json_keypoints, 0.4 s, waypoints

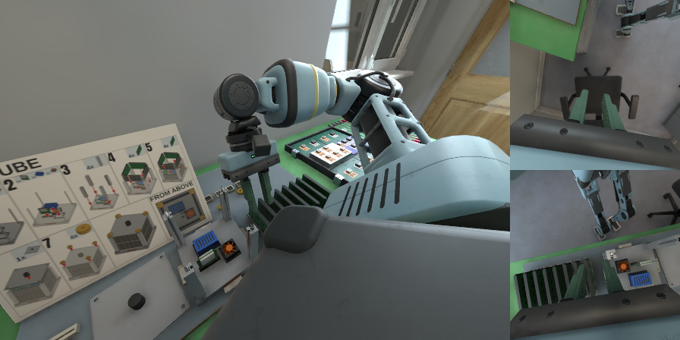R 307 -278 999, -38 15 -91, 35 94 1, 29. L 346 381 1084, 0 0 -100, -97 25 0, 26. Base. Head -55 38. Camera 178 -71 1278, 45 -65 -62, -82 -57 0
{"right": {"points": [352.6, -296.1, 1108.7, 299.0, -301.4, 998.7, 316.0, -255.4, 999.1]}, "left": {"points": [346.1, 381.3, 1203.5, 324.1, 386.8, 1083.5, 368.3, 375.3, 1083.5]}, "base": [0.0, 0.0, 0.000], "head": [-0.966, 0.666]}

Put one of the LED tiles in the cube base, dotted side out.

{"right": {"points": [329.3, -326.3, 1014.9, 321.2, -348.9, 894.8, 338.2, -302.9, 895.0]}, "left": {"points": [346.2, 380.8, 1203.3, 324.2, 386.4, 1083.3, 368.4, 374.9, 1083.3]}, "base": [0.0, -0.2, 0.000]}
